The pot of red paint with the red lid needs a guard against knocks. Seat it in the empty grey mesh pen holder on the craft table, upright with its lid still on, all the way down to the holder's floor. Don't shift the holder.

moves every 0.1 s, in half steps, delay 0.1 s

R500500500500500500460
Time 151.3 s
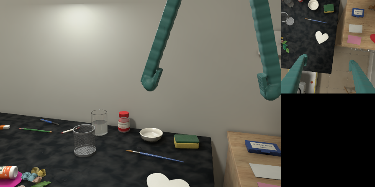C515 R531530357500600500597500474190e438453273

R494504516503500500460
R486508538504500498460
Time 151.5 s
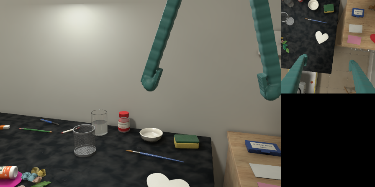C515 R531530357500600500597500474190e438453273

R476514566507500498500
R471520588510500498460
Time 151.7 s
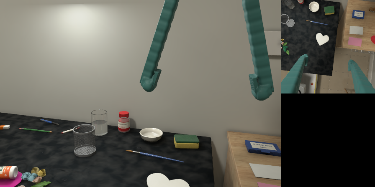C515 R528532364501600502597500474175e437453274

R468524598513500497460
R468526601513500497460
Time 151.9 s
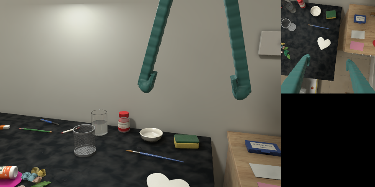C515 R525535375502600505597500474157e436453277

R466524600513500497460
R467524602515500497460
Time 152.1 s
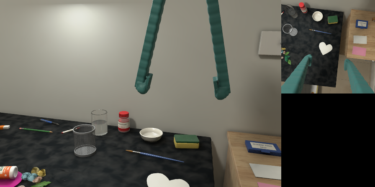C515 R521537385503600508597499474143e435454280

R465524601515500497460
R465524601515500497460
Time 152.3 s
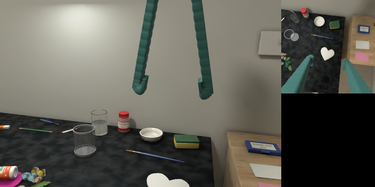C515 R518540396504599513597499474125e434454283

R467524602515500497460
R468522601517498498460
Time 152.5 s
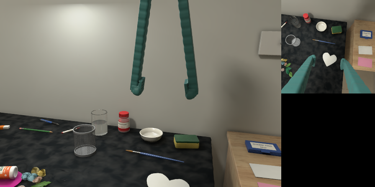C515 R514542406506599516597499474107e433455286

R468524601517498498461
R468524601515500497500
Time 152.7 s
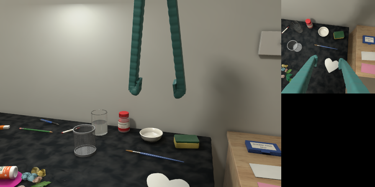C515 R510545417506598521597499475089e432456289

R465524604515500497500
R467524602515500497500
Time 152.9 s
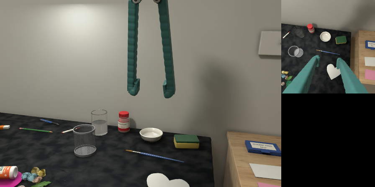C515 R506548428507597524597499474071e431457293

R468522601515500497500
R467522602515500497500
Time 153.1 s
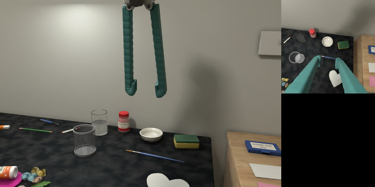C515 R503550438508596528597499474068e430459297

R468524604515500497500
R467524602515498497500
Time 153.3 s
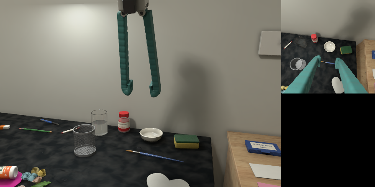C515 R499553449510594532597499474068e429460302

R468526601515498497500
R468528601515500497500
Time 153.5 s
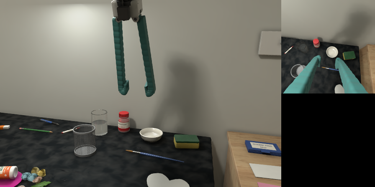C515 R496556459510593536597499474068e429462306

R468530601517500498500
R469536599515500497500
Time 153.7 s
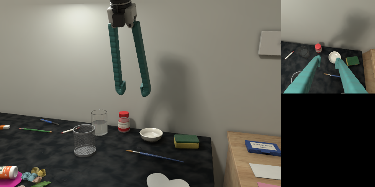C515 R492559470511591539597499474068e428464311

R470540595515498497500
R469548594515498497500
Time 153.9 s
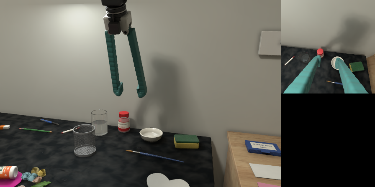C515 R488563480512589543597499474068e427467316

R473556589513500497500
R473562582508500499500
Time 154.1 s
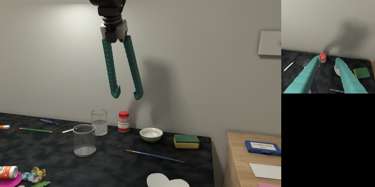C515 R486567487513588546597499475068e427468318

R479564566
R484552547
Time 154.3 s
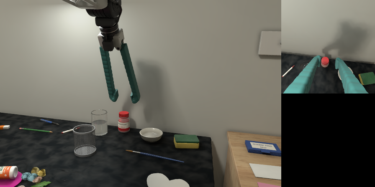C515 R483576497513587547597500474068e426473327

R494532526
R499514510
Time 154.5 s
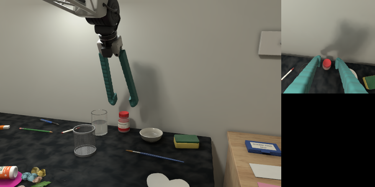C515 R482580500513587547597500474068e426475329

R499504502
hold
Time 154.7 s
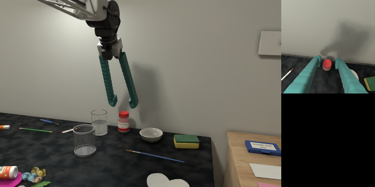C515 R482580500513587548597500474068e426475329

R500500500
R502502501
R502516510
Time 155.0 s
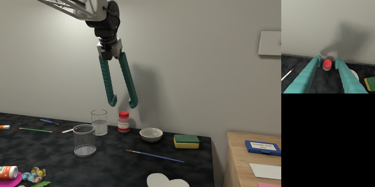C515 R482580500513587548597500475068e426475329

R504530517
R505538519
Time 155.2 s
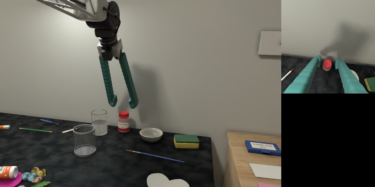C515 R482582502513587548597500475068e427476331

R503534515
R502532510
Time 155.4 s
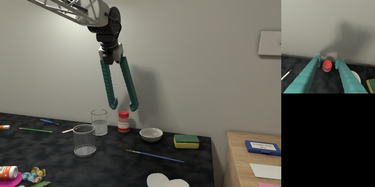C515 R482586504513587548597500475068e428478333

R502526504
R500514500
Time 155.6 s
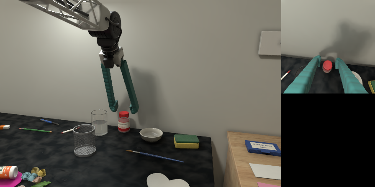C515 R483590505513587548597500475068e428478334

hold
hold
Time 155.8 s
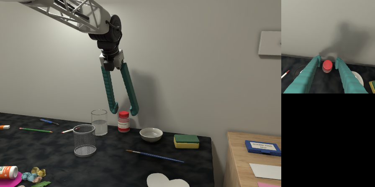C515 R483591504513587548597500475068e428478334

R500498500500500500472
hold
hold
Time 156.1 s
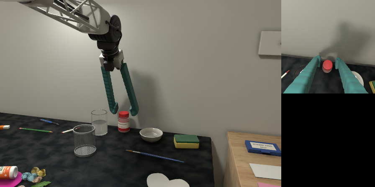C515 R483591504513587548597500475068e428478334

hold
hold
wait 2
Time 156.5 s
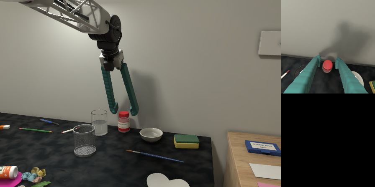C515 R483591504513587548597500475068e428478334

hold
hold
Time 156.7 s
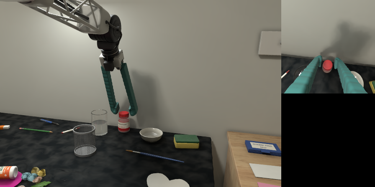C515 R483591504513587548597500475049e428478334

hold
hold
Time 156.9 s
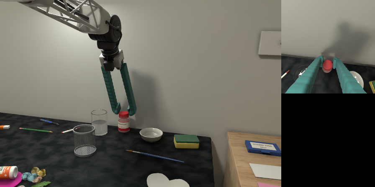C515 R483591504513587548597500475044e428478334

R500500500
R500500500500500500495
R500482500
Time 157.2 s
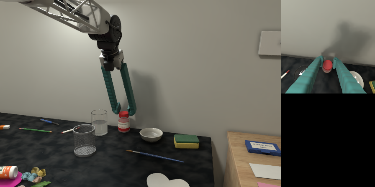C515 R483591504513587548597500475044e428478334

R500456500
R498424496
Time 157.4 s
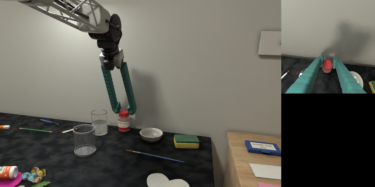C515 R483587504513587548597500475044e428478333

R495404493
R487396478
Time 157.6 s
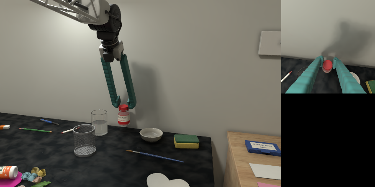C515 R482577504513587548597500475044e427477332

R474404460
R458426439
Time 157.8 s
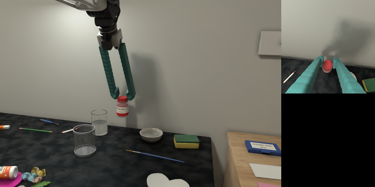C515 R481569501513587548597500475044e426476330

R446454421
R439478410
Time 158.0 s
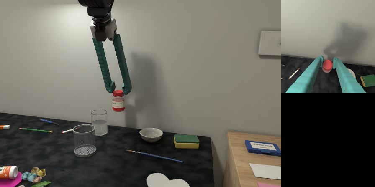C515 R474562492513586549597500475044e421467318

R438492406
R438502406
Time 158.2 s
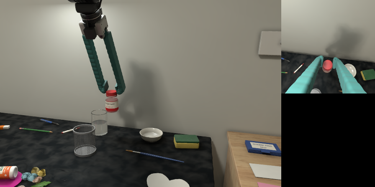C515 R468561482514586550597500474044e416460307

R438504409
R438504409
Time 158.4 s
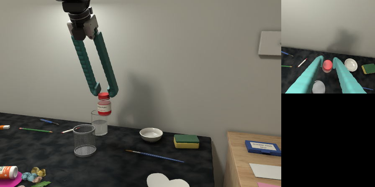C515 R461561472514585550597500474044e412455297

R439504408
R446502418
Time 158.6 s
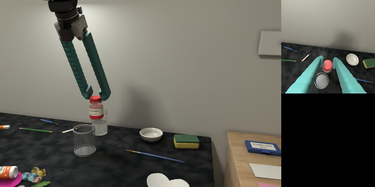C515 R455562463514586550597500474044e408451287

R456502437
R474502463
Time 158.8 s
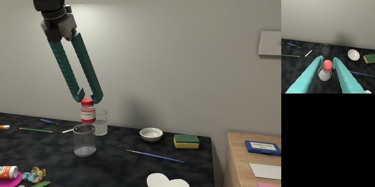C515 R450562455514586550597500474044e405449280

hold
R500498497
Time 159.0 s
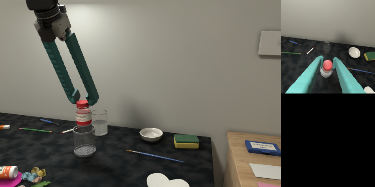C515 R449562453513586549597500474044e405449279

hold
hold
